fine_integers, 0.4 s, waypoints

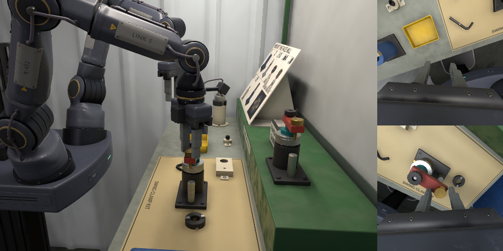R 488 -226 153, 0 0 -100, 60 -80 0, 37. L 401 117 206, -1 0 -100, -43 -90 0, 43. Base. Camera 541 -916 442, -8 95 -31, 100 8 0
48819,-22553,15316,29808,9848,-31,3693,40077,11744,20639,-30653,6853,98,4254,0,0,0

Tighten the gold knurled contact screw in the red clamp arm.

48829,-22618,15254,22629,21712,-56,3693,40081,11767,20635,-30657,6853,98,4254,3,3,3
